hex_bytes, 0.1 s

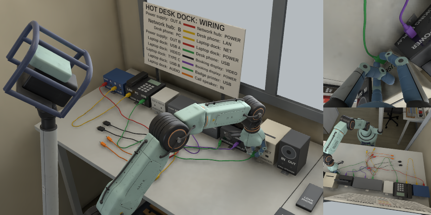R 287 1132 1236, 10 99 13, 56 -16 81, 22, tips 0 28 102, 15 6 148, -12 6 147. Base. Camera 1179, -4 58 81, 100 7 0

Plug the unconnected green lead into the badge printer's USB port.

8048018087F07F6827F1C800800800800800800800800800800800800
